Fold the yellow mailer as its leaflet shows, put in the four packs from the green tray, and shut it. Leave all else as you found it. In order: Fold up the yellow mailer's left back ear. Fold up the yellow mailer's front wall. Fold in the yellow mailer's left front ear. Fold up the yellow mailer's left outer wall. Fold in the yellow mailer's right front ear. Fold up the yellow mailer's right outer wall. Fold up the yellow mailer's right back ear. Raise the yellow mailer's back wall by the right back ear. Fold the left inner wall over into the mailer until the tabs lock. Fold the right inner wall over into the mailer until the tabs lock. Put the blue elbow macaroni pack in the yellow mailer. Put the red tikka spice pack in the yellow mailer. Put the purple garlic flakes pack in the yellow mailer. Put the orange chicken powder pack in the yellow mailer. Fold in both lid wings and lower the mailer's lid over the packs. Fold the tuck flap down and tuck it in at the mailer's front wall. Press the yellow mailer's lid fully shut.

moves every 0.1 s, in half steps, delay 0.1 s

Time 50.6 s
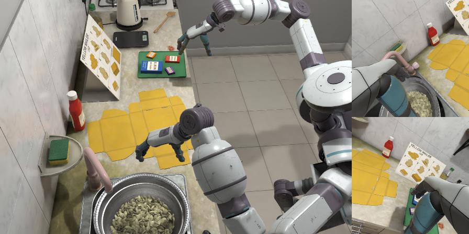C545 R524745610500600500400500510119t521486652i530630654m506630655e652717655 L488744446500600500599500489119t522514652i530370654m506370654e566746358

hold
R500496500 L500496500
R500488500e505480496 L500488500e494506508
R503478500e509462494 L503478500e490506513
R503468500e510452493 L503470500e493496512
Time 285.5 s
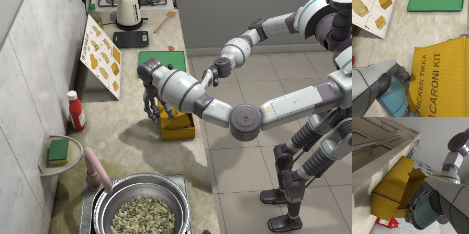C545 R507772570401512493506491401003t523545652i530566653m506569655e623762694 L485777532545580460558439446102t521504653i530381655m506382655e563726472

Rt500495500i500505500m500506500
Rt500492501i500512501m500510500
R510498500t499494501i500510501m500507500 Lt501496501
R529494502i500506501m500503500
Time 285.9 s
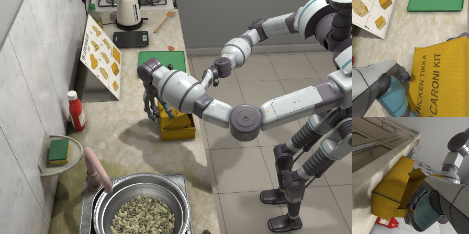C545 R508772570401512493506491401017t522539653i529575654m506577654e624762694 L485777532545580460558440445103t521505653i530381655m506382655e563726472

R546490502t499500500 Lt501496500
R559488502
R560490501 Lt500495500
R552492502
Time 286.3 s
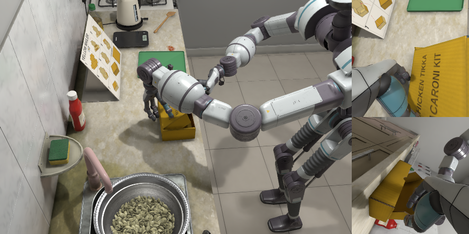C545 R518770571401512493506491401020t521538653i529578655m506579655e631761698 L485777532545580460558440445103t521504653i530381655m506382655e563726472

R534494501
hold
hold
R498500499 Lt502496501
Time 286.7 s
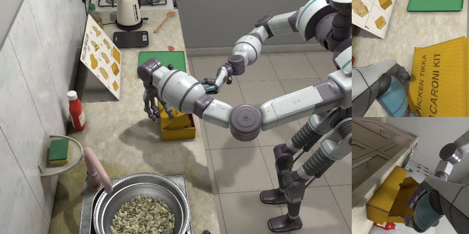C545 R525768571401512493506491401020t521538653i529578655m506579655e634761699 L486777532545580460558440445102t521503653i530381655m506382655e563726472

R500500500
R502494504495504496500t500502501i500498500m500498500 Lt502495501
R503484512486512489500t500503499i500497499m500498499e507502500
R504476518478516483500t500500501i500499500m500499500
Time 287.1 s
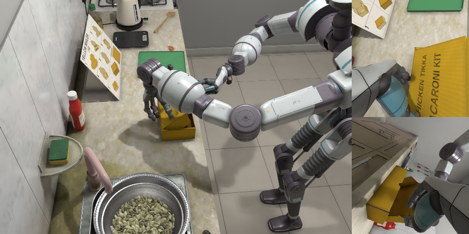C545 R525768572401514495504488401018t521539653i529577655m506577654e634761699 L485777532545580460558440445101t521503653i530381655m506382655e563726472

R504474521475518481500t500500501m500499500
R504474521473520479500t500500501
R504472521473520479500
R502470517473520479500t500500499
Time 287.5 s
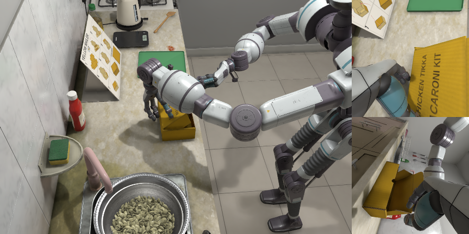C545 R526762577404529504487470405017t521540654i529577655m506576654e636763699 L485777532545580460558440445100t521502653i530381655m506382655e564726472

R501468516475520481500 Lt502497501
R499466512475520481500
R497466508475520481500
R495464504475520481500
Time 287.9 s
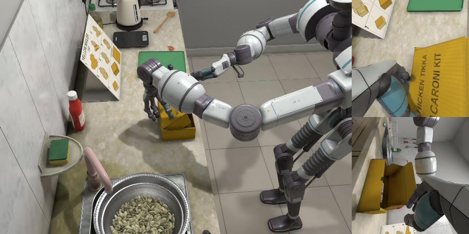C545 R526756580412545510468456416017t521540653i529576655m506576654e634766695 L485777532545580460558440445100t521502654i530381655m506382655e564726472

R493460500475520481500e462522468
R491458496475520481500e454522462 Lt502497500
R489458494475520481500e450526454
R490460490473520479500 Lt502498500
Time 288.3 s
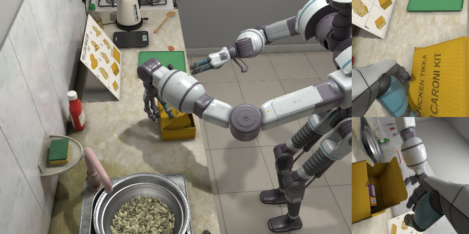C545 R525748580422561512449448432017t521539653i529576655m506576654e624771687 L485777532545580460558440445100t522502653i530381655m506382655e564726472

R491462486473520479500
R493468477475518481500
R496476466475518481500
R500484454475520481500
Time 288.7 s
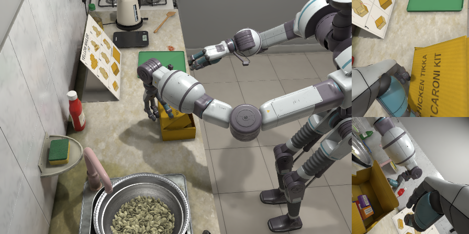C545 R524741576434575509432446451017t521539653i529576655m506576654e612778671 L485777532545580460558440445101t522502653i530381655m506382655e564726472

R502492441475520481500
R502498431476520479500 Lt501498501
R505500428476520479500e447526381
R502504431476518482500
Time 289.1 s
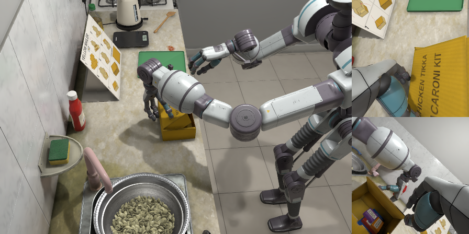C545 R525740563448585502418450472017t521539653i529576655m506576654e601786645 L485777532545580460558440445101t522502653i530381655m506382655e564726472

R497512438478516483500 Lt500498500
R492520454485512486500
R485528476494506495500
R485526493498502499500
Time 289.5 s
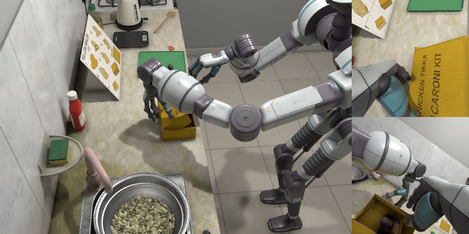C545 R525744550458591494410458488017t521539653i529576655m506576654e599789630 L485777532545580460558440445100t522502653i530381655m506382655e564726472

hold
R498502503
Lt500499500
hold
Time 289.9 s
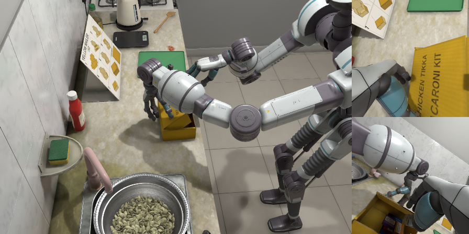C545 R523746550459591494410458488017t521539653i529576655m506576654e600790631 L485777532545580460558440445101t521502653i530381655m506382655e564726471

Rt500503500i500496500m500497500
R497502500t500504500i500495500m500495500
R496504499t500504500i500495500
R496504499t500504500i500494500m500501500
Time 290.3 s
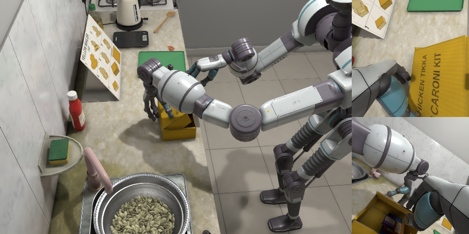C545 R523746550458591494410458488010t522542653i529573655m506573654e600790631 L485777532545580460558440445101t521503653i530381655m506382655e564726471

R496504502500498500500t500504500i500495500
R496504502i500501500
Rt500504500
Rt500504499i500496499m500498500
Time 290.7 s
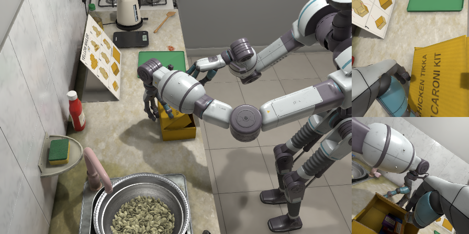C545 R522747550458591494410458488006t522546653i529569655m506574654e600790631 L486777532545580460558440445101t521502653i530381655m506382655e564727471

R498502499t501512496i500487496m500495498 Lt501500500
Rt502520492i500482493m500492497
Rt503522491i499482493m500493497
R503508500499500504500t503522491i499482493m500495498
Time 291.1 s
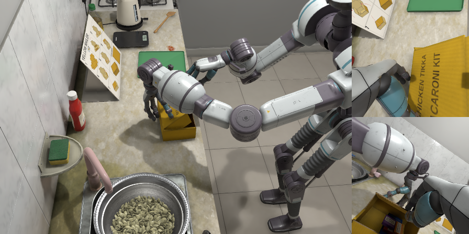C545 R522747550458591494410458488000t522549652i530567654m506569653e600790631 L485777532545580460558440445101t521502653i530381655m506382655e564727471

R509520502499500514500 L500500500
R513528503499500522500t503522491i500482492
R516532505497498523500
R518534503496498525500e572522550
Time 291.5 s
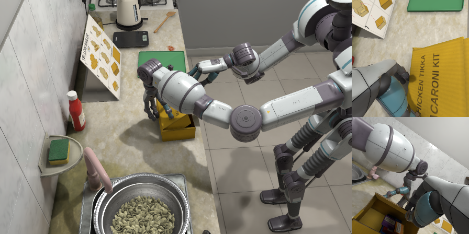C545 R524750551448585493415448489000t522549653i530567655m506568652e611795638 L486777532545580460558440445101t522502653i529381655m506382655e564727471

R516536502498498526500e575520547 Li501501499
R514536501498498526500e578518540
R513538503498500526500e580518536
R509540502497500528500 Li502503501
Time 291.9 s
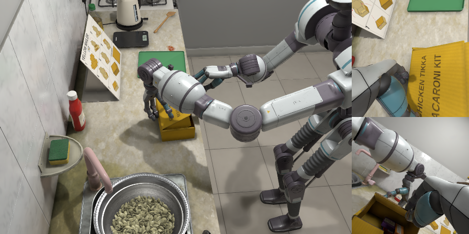C545 R527756551433574490427433490000t522549652i530567655m506568652e627799647 L485777532545580460559440445102t522502653i529379654m506382655e564727471

R502540501497498530500
R497540500497498533500 Li503505501
R493542500497500533500
R492536497497500523500 Li504508502
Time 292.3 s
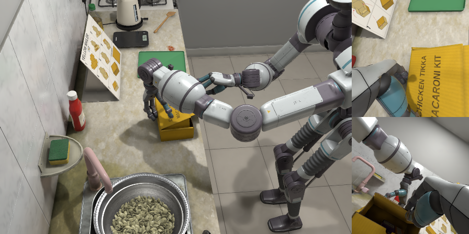C545 R528762552418556488444417492000t522549652i530566654m506568652e645803650 L485777532544580460560441446103t522502653i528376653m506382655e564726471

R491522496500498510500 Li505510503
Li505512503
R487508500 Li505514503
Li506515503
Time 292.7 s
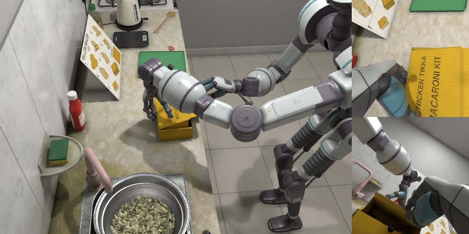C545 R528765551414550487450413493000t522549652i530567654m506568652e648803650 L485777532544581461561441447104t522502653i527375653m506382655e564726471

Li506515503
R490508500501500506500 Li506516503
R492510501500500513500 Li507517503
R493512500498502519500e526508489 Li507518503
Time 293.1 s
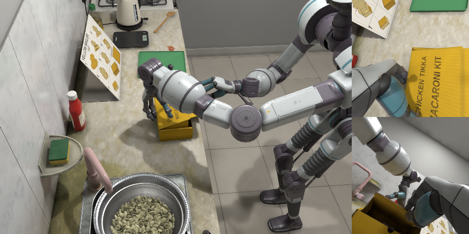C545 R528765552412546487454411493000t522549652i530567654m506568652e651804650 L484777532544581461561441447103t522502653i528377654m506382655e564726471

R494512498497502523500e529510485 Li507518502
R494512498499500524500e531510483 Li506518502
R493514500499500524500e523506487 Li505518502
R493514500498500526500e509502494 Li505517502
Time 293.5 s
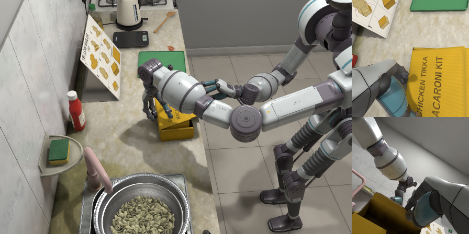C545 R529766552405530486471404496000t522550652i530567655m506568652e658806647 L484777532544581461561441447101t522502653i530380654m506382655e564727471

R493512500498500526500e493498502 Li505517502
R492512497497500523500e483494509 Li505517502
R492512497499500522500e473492512
R491510498501500516500
